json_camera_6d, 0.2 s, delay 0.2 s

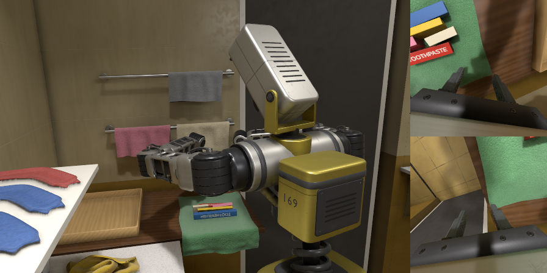R 180 200 1304, 15 91 37, -99 17 -1, 54. L -68 210 1241, -16 92 36, -89 -29 36, 64. Base. Camera 571, -3 -97 -23
{"right": {"position": [0.180, 0.200, 1.304], "rotation": [0.074, 0.367, -0.927, -0.986, 0.168, -0.012], "gripper": 0.054}, "left": {"position": [-0.068, 0.210, 1.241], "rotation": [-0.438, 0.265, -0.859, -0.886, -0.292, 0.361], "gripper": 0.064}, "base": [0.000, 0.000, 0.000]}

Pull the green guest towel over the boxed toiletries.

{"right": {"position": [0.172, 0.203, 1.314], "rotation": [-0.072, 0.417, -0.906, -0.982, 0.127, 0.137], "gripper": 0.057}, "left": {"position": [-0.078, 0.213, 1.257], "rotation": [-0.155, 0.356, -0.921, -0.973, -0.214, 0.081], "gripper": 0.064}, "base": [0.000, 0.000, 0.000]}
